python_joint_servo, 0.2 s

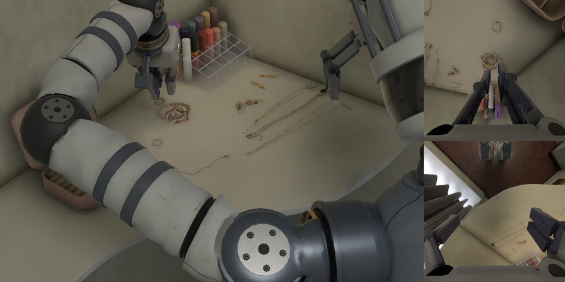R joints 153 14 92 89 127 100 -100, 343 -9 187, 0 0 -100, 0 100 0, 120. L joints 142 55 74 88 99 75 -164, 549 297 89, 39 -12 -91, 29 96 0, 14. Torso joints 366. Camera -478 330 773, 78 -9 -62, -13 -99 -2
right.servo_j([2.665, 0.241, 1.602, 1.559, 2.225, 1.751, -1.753])
right.gripper.move(0.120)
left.servo_j([2.486, 0.952, 1.292, 1.534, 1.732, 1.302, -2.864])
left.gripper.move(0.014)
torso.move(0.366)

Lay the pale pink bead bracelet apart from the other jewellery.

right.servo_j([2.664, 0.241, 1.602, 1.558, 2.226, 1.752, -1.753])
left.servo_j([2.419, 0.950, 1.268, 1.536, 1.689, 1.203, -2.859])
